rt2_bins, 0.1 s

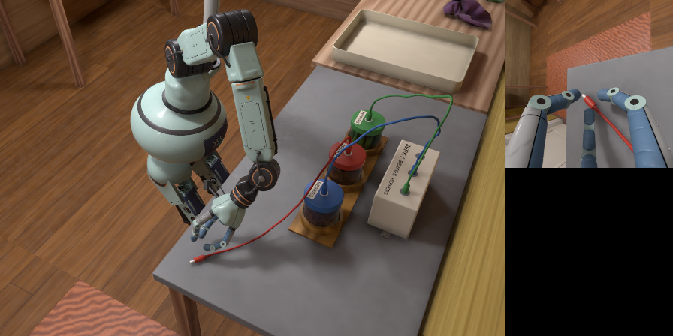R 288 -435 55, -44 -55 -71, 44 55 -71, 31, tips 0 -23 147, 20 12 147, -20 12 147. Base. Camera 775 -1044 1106, -34 61 -71, 88 48 0

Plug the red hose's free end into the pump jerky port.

0 129 125 125 128 128 130 201 128 128 128 128 128 128 128 128 128 128 128 128
